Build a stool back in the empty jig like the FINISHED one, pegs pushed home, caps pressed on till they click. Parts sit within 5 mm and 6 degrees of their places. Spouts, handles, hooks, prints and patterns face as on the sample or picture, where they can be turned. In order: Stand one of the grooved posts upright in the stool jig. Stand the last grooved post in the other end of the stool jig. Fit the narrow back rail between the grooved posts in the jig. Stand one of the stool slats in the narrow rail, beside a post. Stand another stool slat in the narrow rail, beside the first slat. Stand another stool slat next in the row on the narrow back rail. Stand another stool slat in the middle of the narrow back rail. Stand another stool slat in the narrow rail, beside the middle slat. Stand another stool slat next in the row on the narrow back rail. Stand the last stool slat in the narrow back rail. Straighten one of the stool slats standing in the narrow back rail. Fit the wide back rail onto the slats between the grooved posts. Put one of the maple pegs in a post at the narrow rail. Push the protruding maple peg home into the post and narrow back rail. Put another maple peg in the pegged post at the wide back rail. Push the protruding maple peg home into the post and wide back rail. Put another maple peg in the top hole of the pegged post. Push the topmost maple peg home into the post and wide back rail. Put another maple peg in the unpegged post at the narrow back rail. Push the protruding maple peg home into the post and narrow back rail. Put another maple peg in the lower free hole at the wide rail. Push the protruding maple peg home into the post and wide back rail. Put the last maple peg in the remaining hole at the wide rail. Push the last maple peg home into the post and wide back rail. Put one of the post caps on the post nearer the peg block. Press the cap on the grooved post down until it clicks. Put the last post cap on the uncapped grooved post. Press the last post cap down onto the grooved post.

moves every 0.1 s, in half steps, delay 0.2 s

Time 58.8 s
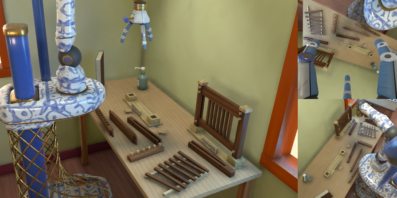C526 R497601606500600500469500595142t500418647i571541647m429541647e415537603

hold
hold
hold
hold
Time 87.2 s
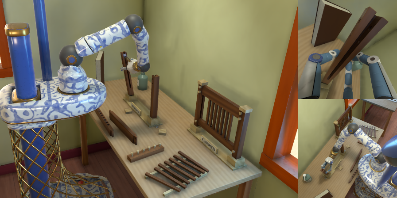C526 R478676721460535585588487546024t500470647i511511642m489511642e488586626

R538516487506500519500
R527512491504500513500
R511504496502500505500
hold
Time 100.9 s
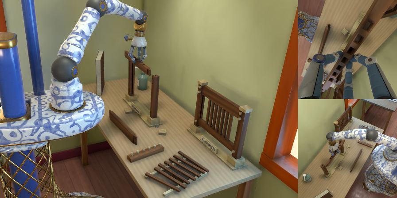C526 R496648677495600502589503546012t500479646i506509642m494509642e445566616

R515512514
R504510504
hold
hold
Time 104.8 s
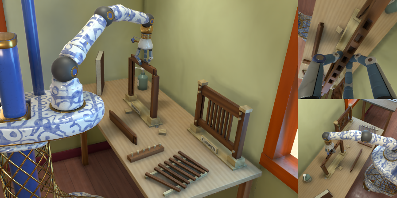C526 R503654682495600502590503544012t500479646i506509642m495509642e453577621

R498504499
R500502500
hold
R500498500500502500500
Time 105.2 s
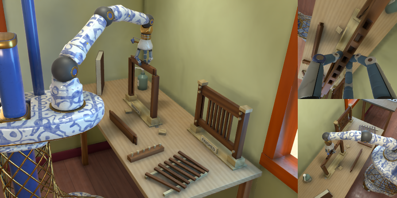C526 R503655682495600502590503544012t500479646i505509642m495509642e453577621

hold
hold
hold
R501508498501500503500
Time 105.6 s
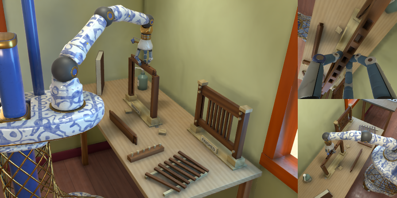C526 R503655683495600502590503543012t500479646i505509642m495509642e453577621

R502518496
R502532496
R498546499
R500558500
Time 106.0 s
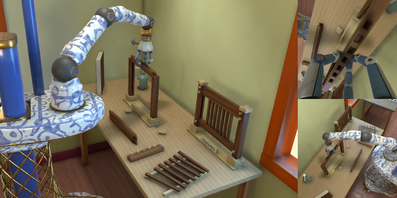C526 R503658682494600503590504543012t500479646i505509642m495509642e453578621

R500564500
R498568499
R498568499
R500568500
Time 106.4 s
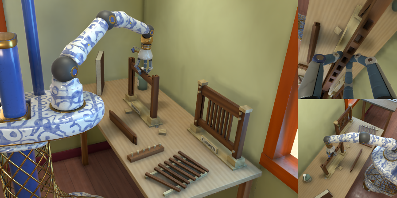C526 R503671682494600502590504543012t500479646i505509642m495509642e455582623

R500566500e504534515
R500566500e504536515
R498568499e507536513
R498568499e507538513
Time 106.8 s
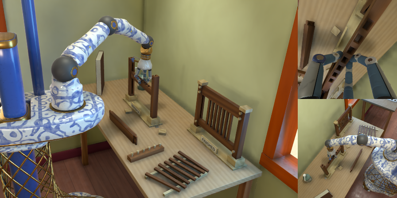C526 R503686682494600502590504543012t500479646i505509642m495509642e456589626

R500566500
R500566500
R500564500
R500552500
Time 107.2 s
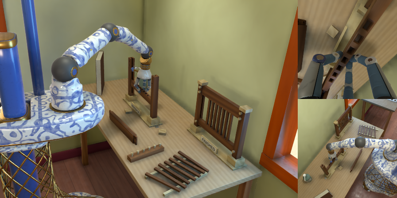C526 R503701683494600502590504543012t500479646i505509642m495509642e458598629

R500536500
R498526499
R497518501
R499510502
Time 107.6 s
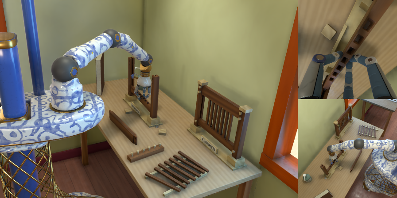C526 R503712682494600503590504543012t500479646i505509641m495509642e460606630

Ri486486488
hold
R500500500
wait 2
Rt500512495i493493495m507493495
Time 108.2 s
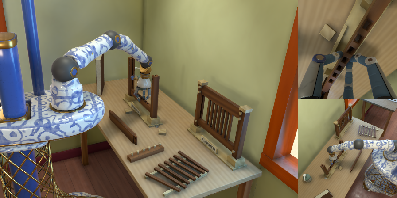C526 R503714682494600503590504543012t500479646i505509642m495509642e460607630

Rt500501500i499500500m501500500
Rt500499500i501500500m499500500
Rt500498500i501501500m499501500
Rt500498499i501500499m498500499
Rt500498500i502501500m498501500
Rt500491500i512505502m487505502
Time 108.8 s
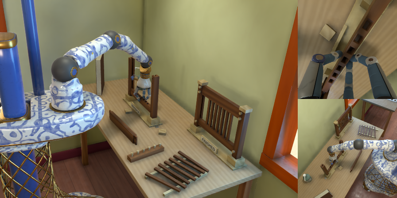C526 R503714682494600503590504543016t500477647i507510642m493510643e460607630

Ri518506504m482506504
Rt500495500i516504503m484504503
Ri510502502m490502502
hold
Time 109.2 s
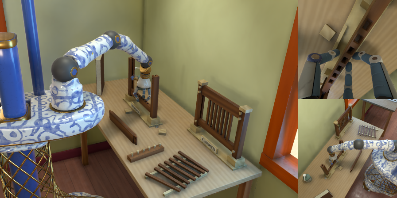C526 R503714683494600503590504543037t500468646i519514645m480515645e460607630

Ri502500501m498500501
Ri502500501
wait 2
R500488500
R500476500
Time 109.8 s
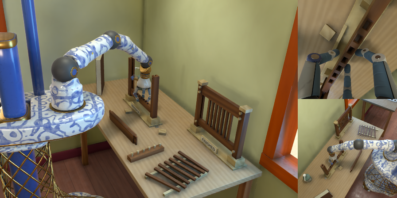C526 R503714682494600503590504543046t500469646i527515647m473515647e460607630

R499468497500498500500
R497466492
R492470485496498498500
R487474476495496497500
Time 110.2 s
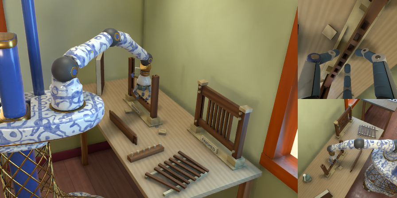C526 R503709682494600503590504544046t500469646i527515647m473515647e459604630

R485476468492494498500
R482474460492492498500t500502500i498499500m502499500
R474468440488488496500t500504500i496498500m504497500
R468462421485484495500t500504500
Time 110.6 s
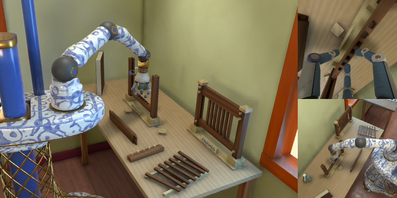C526 R500704677496600499589504546046t500469646i527515647m473515647e456596629

R468462408483484494500t500504500i496498500m504497500
R477468399482484496500t500504500i496498500m503498500
R493478394483484498500t500505498i493496497m507496497
R507490392487484500500t500501500i498499500m502500500
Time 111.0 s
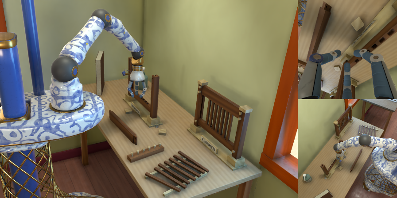C526 R493696659501599489583506556036t500474646i523513647m478513647e449581625

R522498393488486501500t500505499i493496498m507496498e510474476
R533504394490490502500t500511496i486492494m514492494e521484477
R540512397494490504500t500500501i499499500m501499500e536492473
R547514401496490503500i506503502m494503502
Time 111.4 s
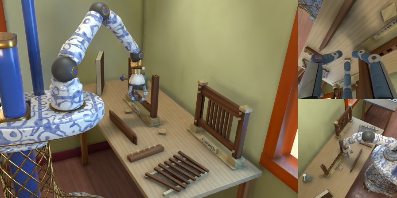C526 R496694635503598480576510564025t500478645i517510645m483510645e448571619

R548516403496492503500
R548518403498492504500
R545520402500492504500
R541520400501494503500
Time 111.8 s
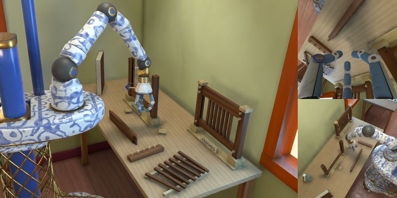C526 R506697613502598478571514569028t500477647i519511646m481511646e457570612

R537520398502494501500
R533520398504492502500
R528522395505492503500
R524522394505494503500
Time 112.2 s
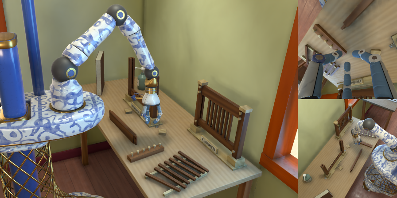C526 R514702591501598480567514573031t500477647i520512646m480511646e470571601

R519522394506494501500
R516522392506494501500
R513520393508494502500
R511520392511494501500
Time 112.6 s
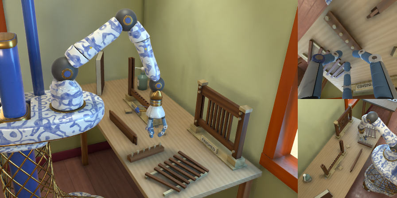C526 R519707567500599484563512577031t500477647i520512646m480511646e481572584

R508522390511494501500
R505524391509496500500
R507524392509496500500
R506524394512494499500
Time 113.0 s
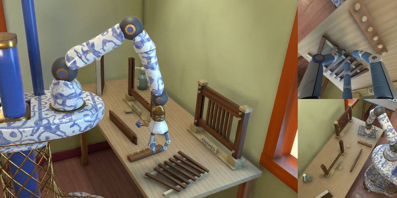C526 R521712543500600491559507581031t500477647i520512646m480511646e488575560

R506526402510494498500
R505526418507496499500
R503524448504498500500
R501520476
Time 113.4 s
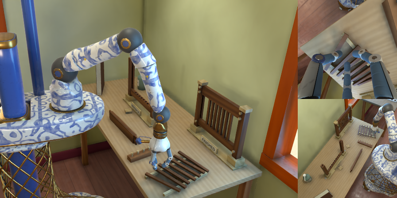C526 R522718521500600499556501583031t500477647i520512646m480511646e488581535

R499512493
hold
hold
hold
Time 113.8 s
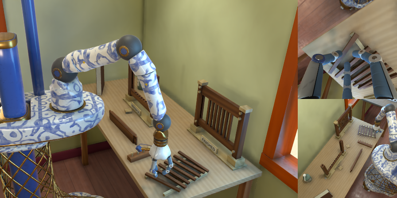C526 R523721516500600500555500583031t500477647i520512646m480511646e488586527

hold
R501508498
R499518497
R498524499
R498526499
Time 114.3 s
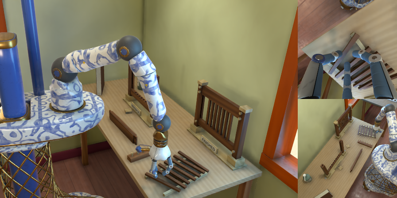C526 R523722516500600500555500583031t500477647i520512646m480511646e488586527

R498522499
R500516500
hold
R500502500
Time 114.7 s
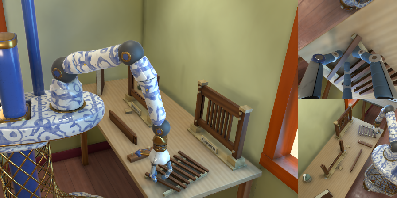C526 R522728515500600500555500583031t500477647i520512646m480511646e490591526

R500500500t500503500i498499500m502499500
Rt500505500i496498500m504498500
Rt500505500
Rt500505500i496498500m504498500
Rt500505500i496498500m504498500
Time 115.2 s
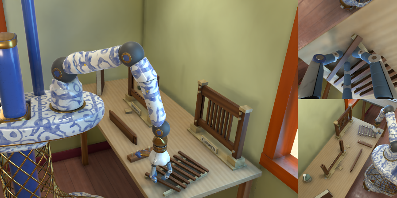C526 R522729515500600500555500583027t500479647i519511646m481511646e490592526

Rt500500499i496497500m504498500
Rt500500499i496497500m499500500
Ri495496500
Ri498498500
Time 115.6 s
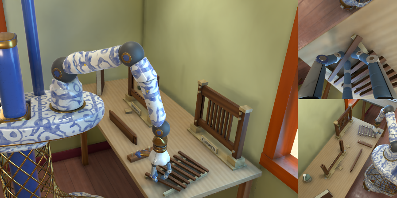C526 R522728515500600500555500583020t500482647i515510647m485510647e490592526

Rt500504498i497497497m505497498
Rt500508497i493495495m510494496
Rt500510496i491494494m513492494
Rm508493496
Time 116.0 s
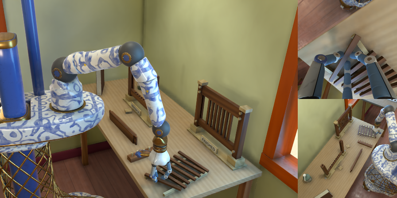C526 R522729515500600500555500583019t500481647i513508647m483510647e490592526

Rt500510496i496493497m503494498
Rt500509496i495494497m504495497
hold
hold
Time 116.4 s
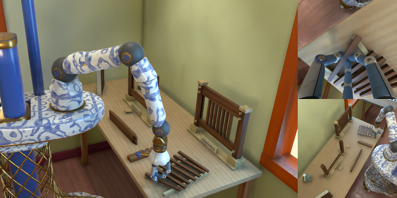C526 R522729515500600500555500583010t500482646i507507644m492507644e490592526

R500484500e497488505
R501468503500502500500e493474510
R506456514499506497500e493462523
R514448529496514496500e495456542
R526444551494522495500e498452571
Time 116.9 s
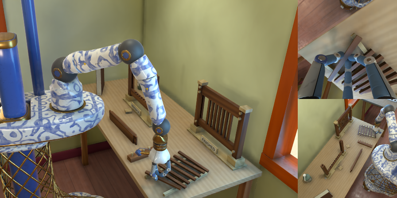C526 R522725516500600500556500583009t500482646i506507644m492507644e489589527

R535440569491530491500e500454594
R540442576490534488500e496458603
R538446577492534489500e490466605
R529450581495534488500
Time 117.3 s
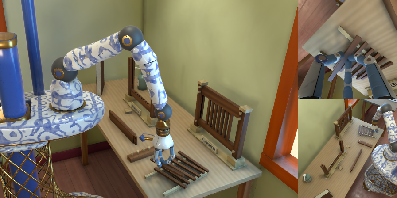C526 R528713526505600495568500573009t500482646i506507644m492507644e489578542

R519454583498534486500
R505460585502532483500
R493464586504532482500
R483470588506532483500
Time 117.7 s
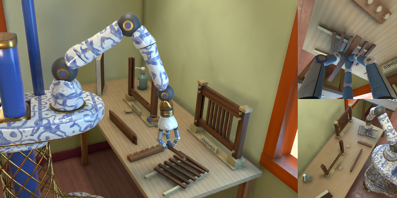C526 R535702544513599489585495553009t500482646i506507644m492507644e485571563

R476474589509530482500
R470476588512528481500
R464478590513528482500
R461480588516528481500
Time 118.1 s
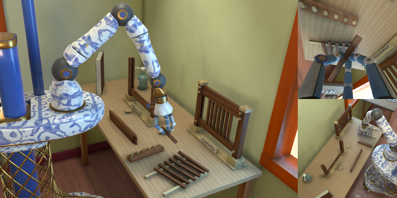C526 R532695563524597489593481531009t500482646i506507644m492507644e476564578

R456482588518526482500
R452484588520526483500
R451486590521526484500
R450488587521524484500
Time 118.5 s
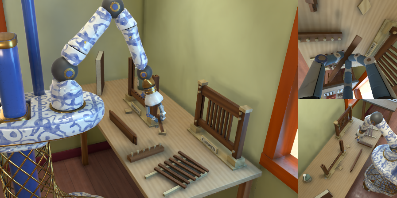C526 R525691580534594493594467510009t500482646i506507644m492507644e466559588

R452488583521522484500
R455488582524522483500e481492506
R458488580526520484500e490496506
R463488573528520485500
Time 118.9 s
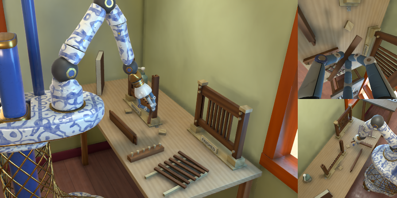C526 R514687602547588501587454484009t500482646i506507644m492507644e457556594

R466490573528518485500
R470490570529516483500
R474490565530516484500
R479490561530514484500
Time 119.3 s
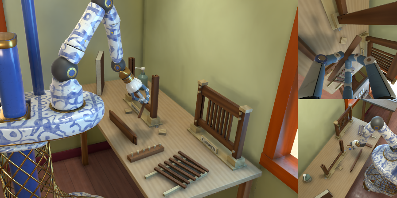C526 R506685620558581509577449461009t500482646i506507644m492507644e454556597

R485490557530512484500
R489492553532510485500
R493492550532510485500
R497492546533508483500
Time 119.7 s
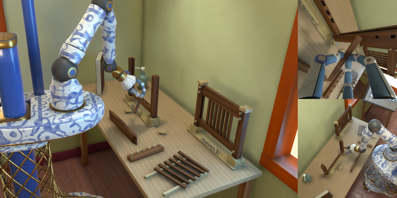C526 R501682634569570519565451442009t500482646i506507644m493507644e454559603

R500494540533506483500
R506494537533504483500i497493497m503494497
R511492532533504483500
R514494529533502483500
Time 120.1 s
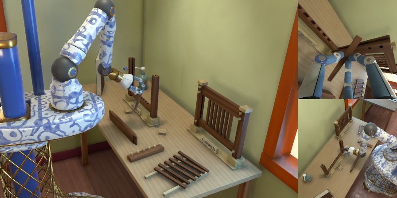C526 R501680644579554530555461426009t500482646i506507644m493507644e456566610

R515496528533500483500
R518496527533500483500
R518496527533500483500
R516496526533500483500
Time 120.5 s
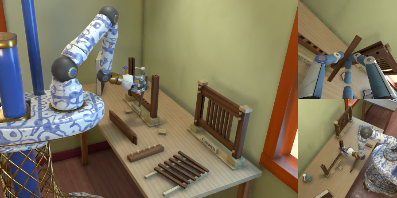C526 R504678651585535539549474417009t500482646i507507644m493507644e460576616

R516498526533498483500
R515500523529498486500
R514504521526498488500
R510510512517498493500
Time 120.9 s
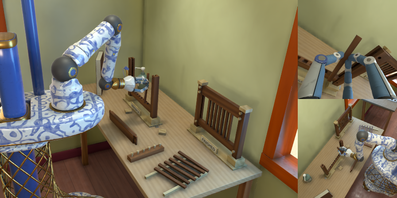C526 R508677657588514545547489412009t500482646i507507644m493507643e463588621

R506514505509498496500
R504510500
hold
hold
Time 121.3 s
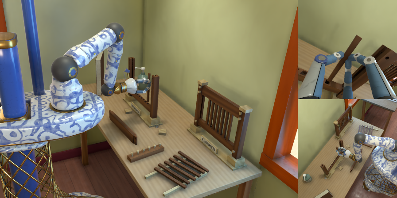C526 R510678660588502547547498412009t500482646i507507644m493507643e465597624

hold
hold
R498502499500496500500
R497506496502490501500
R497506496503490499500
